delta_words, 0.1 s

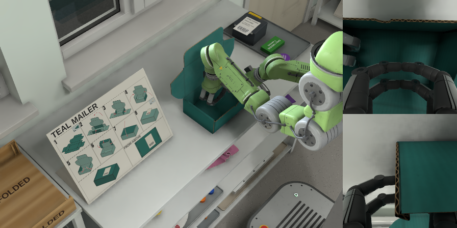R 274 1337 1290, -41 82 39, -69 0 -73, 6, tips 19 -10 126, 18 11 127, -18 11 126, -18 -11 126. L 165 1304 1192, 9 99 9, -68 13 -72, 0, tips 18 8 126, 18 -4 125, -18 -6 125, -18 7 126. Base. Camera 1370, 0 76 65, 100 0 0

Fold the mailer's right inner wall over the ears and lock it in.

R left 1 down 5 away 1 tipaway 0 close 6t500506496i500494498m500488492r500514490 L right 19 up 24 away 33 tipaway 5 tipright 5t500499504i500499505m500499505r500500505 B500500500
